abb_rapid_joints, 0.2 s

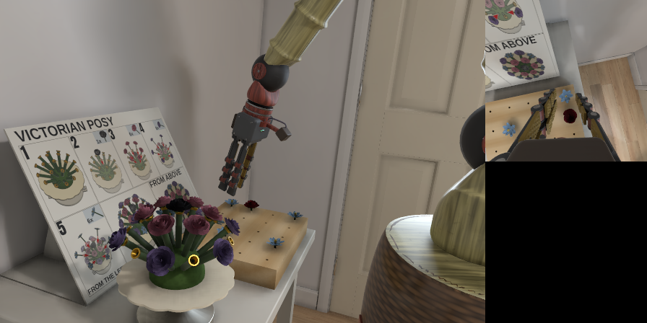R joints 30 3 32 109 4 21 -11, 490 -256 105, 24 -11 -97, -39 -92 1, 42. Torso joints 132. Base. Camera 368 641 390, 11 -96 -25, -99 -14 7
MoveAbsJ [29.9,3.0,32.4,108.8,4.0,20.7,-10.5], vmax, fine, tool0;
g_MoveTo 42.2;
Set_torso [132.1];
Set_base [0.0,0.0,0.0];

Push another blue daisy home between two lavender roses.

MoveAbsJ [30.0,3.6,33.3,108.8,5.1,18.8,-11.6], vmax, fine, tool0;
Set_base [0.0,-0.1,0.0];
